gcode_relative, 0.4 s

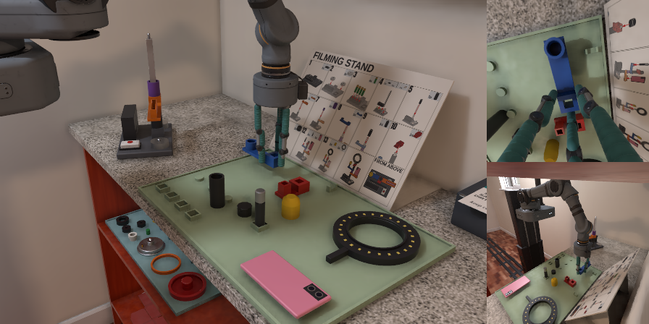R 611 -57 942, 0 0 -100, 86 50 0, 40. Camera -2 -810 1386, 52 74 -43, 82 -57 -1

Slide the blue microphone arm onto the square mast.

G91 G1 X-4.2 Y11.8 Z39.3 A-0.1 B0.0 C-1.0 S31.7
